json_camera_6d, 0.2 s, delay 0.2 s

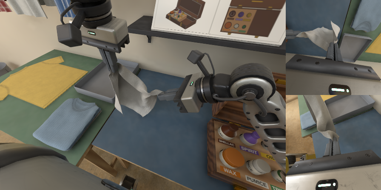R 66 3 366, -66 12 74, 52 -64 57, 2. L -87 -81 318, 3 56 83, -91 -33 26, 2. Base. Head 20 48. Camera 495, 0 -67 -74
{"right": {"position": [0.066, 0.003, 0.366], "rotation": [-0.543, -0.759, -0.358, 0.517, -0.639, 0.570], "gripper": 0.002}, "left": {"position": [-0.087, -0.081, 0.318], "rotation": [-0.415, 0.760, -0.500, -0.910, -0.327, 0.256], "gripper": 0.002}, "base": [0.000, 0.000, 0.000], "head": [0.349, 0.836]}

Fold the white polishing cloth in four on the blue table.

{"right": {"position": [0.068, -0.002, 0.345], "rotation": [-0.626, -0.725, -0.285, 0.489, -0.651, 0.581], "gripper": 0.000}, "left": {"position": [-0.093, -0.077, 0.321], "rotation": [-0.655, 0.630, -0.417, -0.755, -0.519, 0.401], "gripper": 0.000}, "base": [0.000, 0.000, 0.000], "head": [0.350, 0.836]}
